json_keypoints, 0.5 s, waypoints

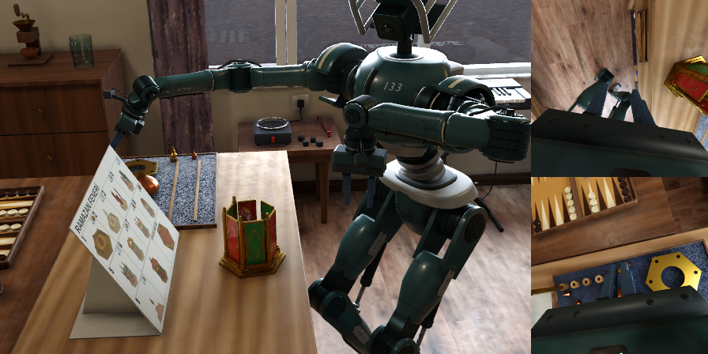R 622 -567 151, 48 -30 -82, -53 -85 0, 7. L 338 192 197, 0 0 -100, 60 -80 0, 40. Base. Camera 1232 1194 880, -49 -76 -42, -83 56 -3
{"right": {"points": [565.0, -530.8, 249.9, 629.5, -555.6, 150.9, 615.4, -578.4, 151.0]}, "left": {"points": [338.0, 191.6, 317.2, 355.8, 167.5, 197.1, 319.8, 215.7, 197.2]}, "base": [0.0, 0.0, 0.000]}

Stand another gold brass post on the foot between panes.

{"right": {"points": [550.3, -526.2, 294.0, 613.6, -553.5, 195.3, 603.3, -570.7, 195.5]}, "left": {"points": [337.8, 191.7, 316.9, 355.6, 167.7, 196.9, 319.6, 215.9, 197.0]}}
